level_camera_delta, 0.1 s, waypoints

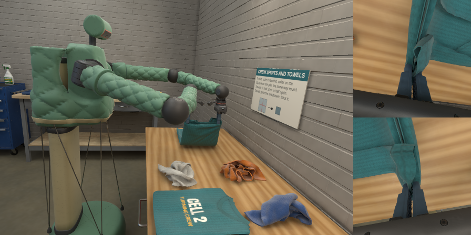R 98 367 1373, -1 100 5, 11 5 -99, 5. L 309 365 1400, -1 100 4, -13 -4 99, 4. Base. Camera 1387, 2 24 97, 100 -7 0

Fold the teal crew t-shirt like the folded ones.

R499489515503500500495 L499489515503502500496 B500500500
